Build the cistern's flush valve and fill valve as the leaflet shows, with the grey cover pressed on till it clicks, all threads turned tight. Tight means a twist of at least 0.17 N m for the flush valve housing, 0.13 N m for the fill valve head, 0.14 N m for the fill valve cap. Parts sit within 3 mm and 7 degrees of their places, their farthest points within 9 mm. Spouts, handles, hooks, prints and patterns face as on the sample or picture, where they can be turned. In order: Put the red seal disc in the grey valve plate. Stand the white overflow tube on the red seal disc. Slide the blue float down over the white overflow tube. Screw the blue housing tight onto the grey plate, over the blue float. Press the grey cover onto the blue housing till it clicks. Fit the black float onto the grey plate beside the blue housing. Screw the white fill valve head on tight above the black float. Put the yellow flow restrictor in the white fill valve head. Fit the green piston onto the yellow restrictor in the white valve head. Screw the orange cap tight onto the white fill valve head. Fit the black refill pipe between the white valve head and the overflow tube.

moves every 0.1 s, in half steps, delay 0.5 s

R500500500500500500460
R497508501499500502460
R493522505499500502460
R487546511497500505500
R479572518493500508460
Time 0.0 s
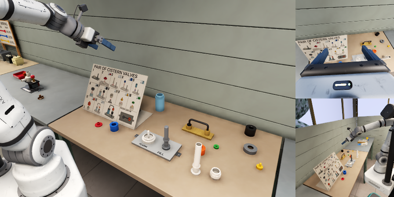C529 R452557464557562554575489435110e401506341

R472592521493502510460
R469600524492502511460
R469604524492502514462
R470606522492502514500
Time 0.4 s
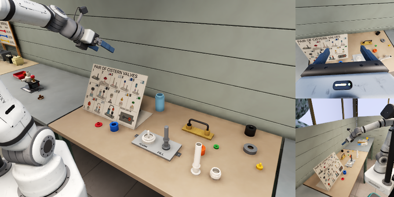C529 R451562465556563554575490435092e402505343

R467606523492500511500
R467604523492500511500
R467604523492502511500
R469604524491502513500
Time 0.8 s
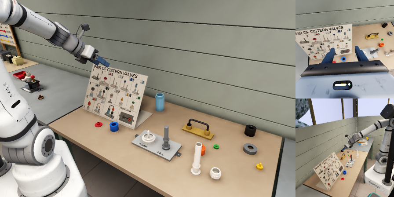C529 R445582470551571549575492434056e405503356

R469604524492502514500
R469604524493502512500
R468604521492500511500
R467604523492500511500
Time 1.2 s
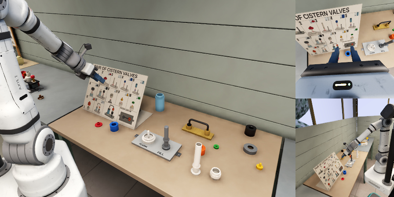C529 R438605474545577544574494434036e407503374

R468604521491502513500
R472606519491502513500
R478602515493502512500
R484600509494500511500
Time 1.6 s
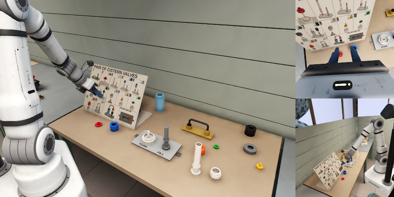C529 R431627479539584539574497433036e407507396

R490580506493500508500
R495554502494500506500
R498528499
R500510500501500503500
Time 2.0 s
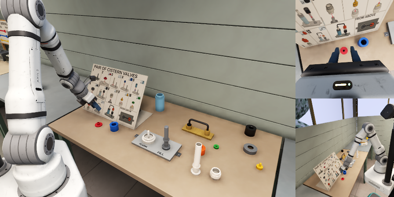C529 R425649483532589532573499432036e406516417

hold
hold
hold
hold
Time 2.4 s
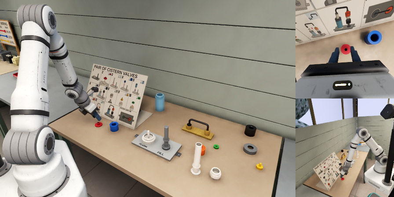C529 R424662484528592529573500432036e407523427

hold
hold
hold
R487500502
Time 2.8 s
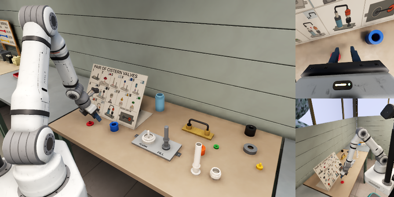C529 R424662484527592530573500432036e407523428

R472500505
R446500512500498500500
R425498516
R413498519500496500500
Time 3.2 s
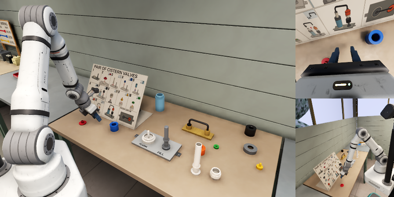C529 R424662484527592530573500432036e407523428

R415500518
R438500514500498500500
R461500509500498500500
R482500504
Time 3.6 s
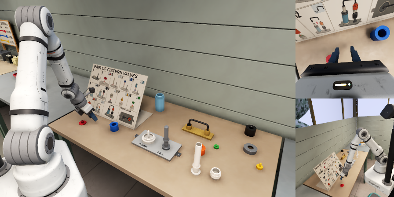C529 R414662486527592530574500432036e401524428

hold
hold
hold
R503506499
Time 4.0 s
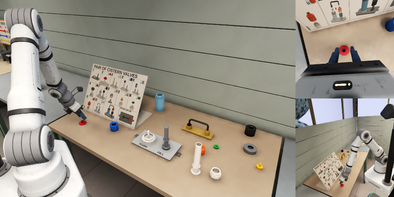C529 R400662489527591530575500434036e393525429

R503516499
R504528500
R504534500
R504530500
R503522499
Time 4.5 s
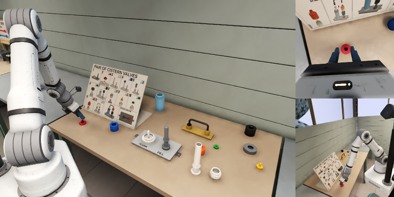C529 R399662489527591530575500434036e393525429

hold
hold
hold
R500502500500500500478
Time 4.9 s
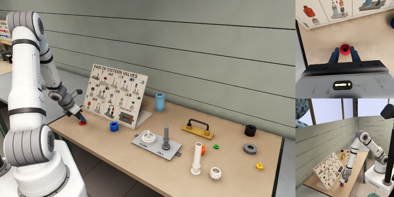C529 R400668489527591530575500434036e392529434

hold
hold
hold
hold
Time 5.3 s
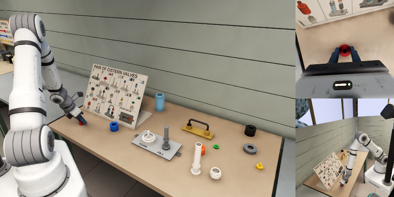C529 R400670489527591530575500434036e392530434

hold
hold
hold
R502486501
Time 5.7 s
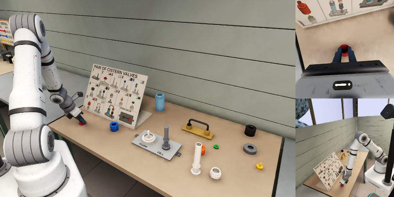C529 R400670489527591530575500434016e392530434

R504468500500504500500
R525446488500512500500
R549434477500520500500
R574438465500522500500
R592450456500524500500
R601464452500524500500
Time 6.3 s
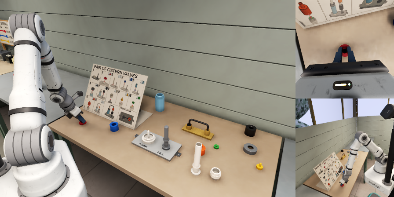C529 R401667489527591530574500433016e393528432

R604474451500522500500
R605480452498520499500
R605484452498520499500
R606488451498522499500
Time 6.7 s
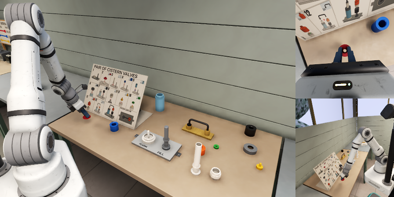C529 R415654482531591526563500423016e401519422

R605488452501522498500
R604490452501520498500
R605490450501520498500
R606490451498520499500
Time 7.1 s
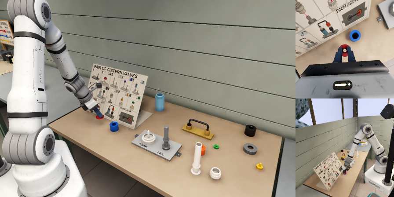C529 R437650472534592520551500414016e411515414

R605492452498520499500
R605494452498520499500
R605496452501520498500
R603500453501520498500
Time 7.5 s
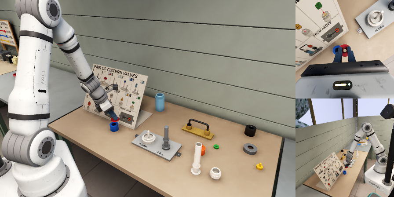C529 R459647462537591516537501407016e421513408

R594504457498520499500
R567510468498516499500
R539514482500512500500
R515510492
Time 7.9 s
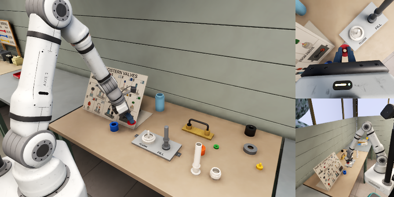C529 R481646452539592510523500403016e431513404

R505504498
R500500500499500497500
hold
hold
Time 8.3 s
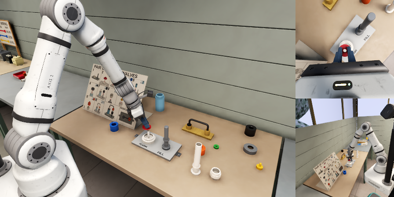C529 R496648445540592505512500401016e439516404

R499506502
R499512502
R499518502
R500522500
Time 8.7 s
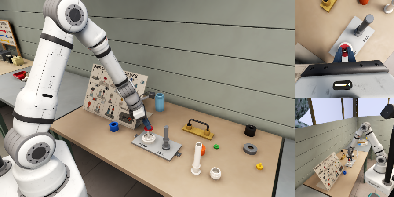C529 R496649444541591504511500401016e439516404

R500534500
R500546500
R500542500
R500532500
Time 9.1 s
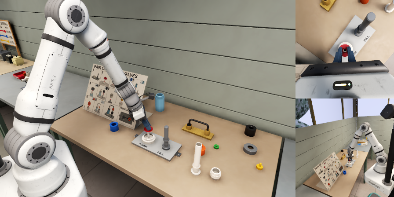C529 R496651445541591504511500401016e440517406

R500522500
R500516500
R500508500
R500502500
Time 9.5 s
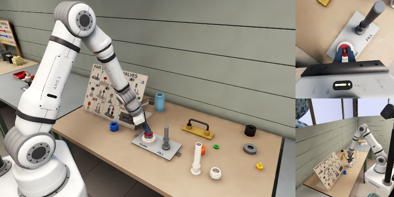C529 R496659445540591504511500401016e445522411

hold
hold
R500500500500500500506
hold
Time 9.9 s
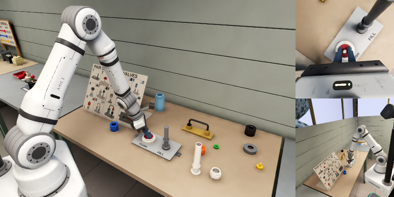C529 R496663445541591504511500401016e447524413

hold
hold
R500492500
R500478500
R498456499500500500524
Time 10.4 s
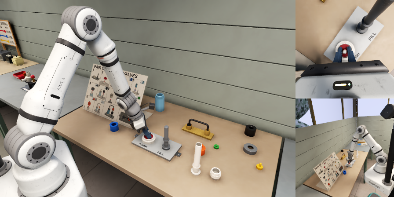C529 R496663445541591504511500401022e447524413

R498434499500502500500
R507416492500506500500
R520408479500512500500
R537414461500518500500
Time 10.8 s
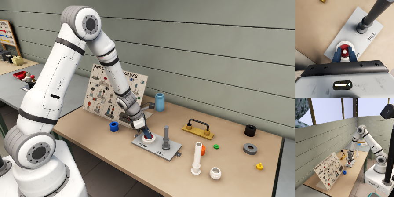C529 R496661445541591504511500401022e446523412

R553428444500520500500
R565442435499520502500
R572452430500518500500
R576458427498516499500
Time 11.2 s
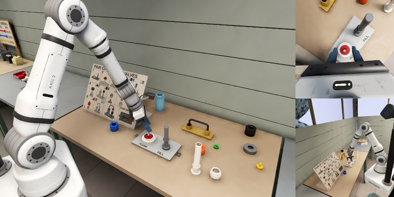C529 R498645443541591503507500400046e438514402

R575464425498516499500
R575468425498518499500
R576470423498518499500
R578474424498518499500
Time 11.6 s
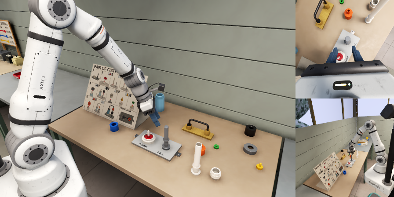C529 R511632430540591497493501400046e436510391

R578480424499518497500
R574494426499520497500
R566516433498520499500
R549530451498518499500
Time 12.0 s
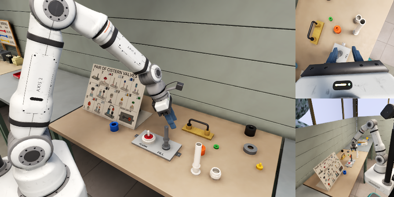C529 R526624414540591492480500402046e440510385

R525534475498512499500
R507524490
R501512498501502498500
R500504500
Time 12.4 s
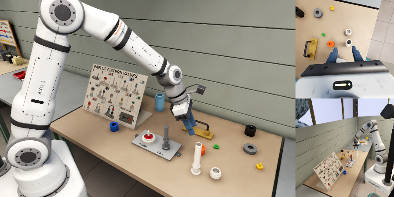C529 R542623399539591486467500406046e449513382

hold
hold
hold
R500514500
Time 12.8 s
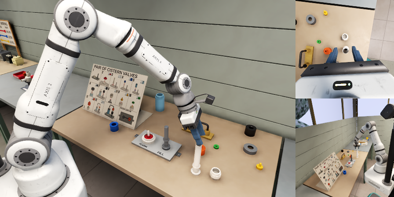C529 R545629395538591483461500408046e454516382

R497530501
R497546501
R498550499
R498548499
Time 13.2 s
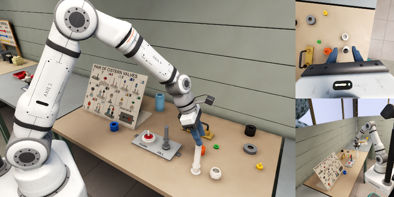C529 R545629395539591484461500408046e454516382

R498538499
R497520501
hold
hold
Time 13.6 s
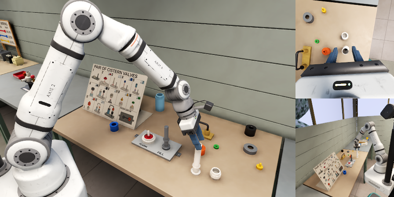C529 R545637395539591484461500408046e458519384

R500500500500500500474
hold
hold
hold
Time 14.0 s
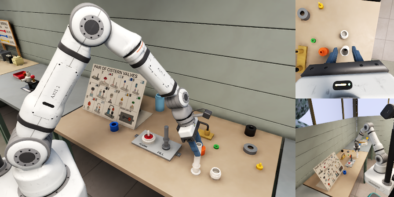C529 R544642395539591484461500408046e461521385

hold
hold
hold
hold
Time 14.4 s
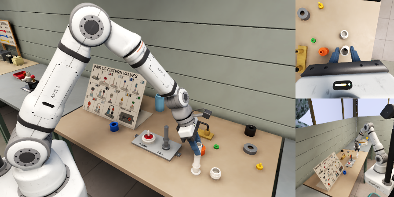C529 R544642395539591484461500408026e461521385

R500484500
R495468502500498500500
R470452509500492500500
R442444519500486500500
R417446528500482500500
R402454533499482502500
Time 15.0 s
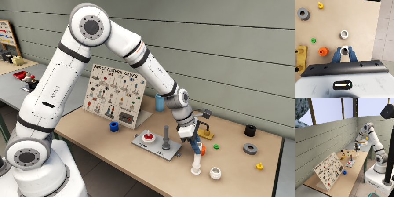C529 R544641395539591484461500408023e460520385

R400462541499482502500
R404464548500482500500
R410462561500482500500
R418462572501482503500
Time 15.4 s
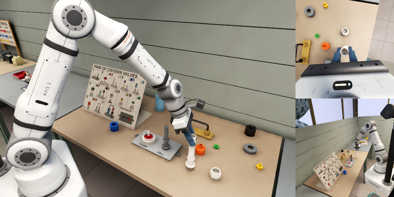C529 R534630399540591487470500405023e447513382

R431462585501482503500
R444464595502482501500
R454468605500480500500
R462478607499480502500
